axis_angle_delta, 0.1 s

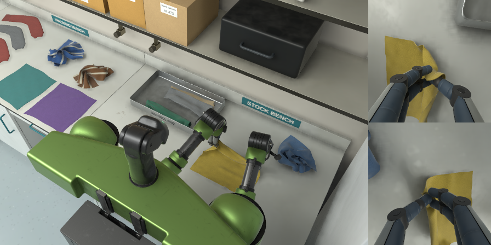R 622 -111 90, -6 0 -100, -100 4 6, 0, tips 0 -4 145, 12 6 147, -12 6 146. L 622 108 88, -6 1 -100, 100 6 -6, 0, tips 0 2 145, 12 -4 147, -12 -1 146. Base. Camera -278 -325 1437, 53 36 -77, 55 -84 -1

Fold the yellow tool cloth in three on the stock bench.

right position: 2.7 0.0 -2.2; rotation: -0.05 1.00 0.00 2.5; thumb: 0.0 2.2 -1.3; index: 0.0 -1.8 -0.9; middle: 0.0 -1.4 -0.7
left position: 2.6 0.0 -2.1; rotation: -0.06 1.00 0.00 2.5; thumb: 0.0 -2.1 -1.2; index: 0.0 1.9 -1.0; middle: 0.0 1.6 -0.8
base: 0.0 0.0 0.0
